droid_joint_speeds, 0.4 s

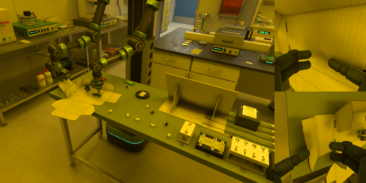R joints 11 19 69 -10 -84 -112, 559 -270 914, -9 48 -87, -18 85 49, 36, tips 0 -28 130, 12 25 130, -12 25 130. L joints -25 19 59 -7 -82 -56, 535 -45 863, 9 -53 -84, -10 84 -54, 31, tips 0 23 126, 12 -25 130, -12 -25 130. Torso joints 794. Base. Camera 1391 814 1608, -75 -41 -52, -50 87 4

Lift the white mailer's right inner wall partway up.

[0.15, 0.16, -0.41, 0.00, 0.27, -0.11, 0.72, 0.000, 0.000, -0.001, 0.000, 0.000, 0.000, 0.000, 0.000, 0.000, 0.00, 0.00, 0.00, 0.00, 0.00, 0.00, 0.55, 0.000, -0.003, 0.000, 0.000, 0.000, 0.000, 0.000, 0.000, 0.000, 0.000, 0.000, 0.000, 0.000]
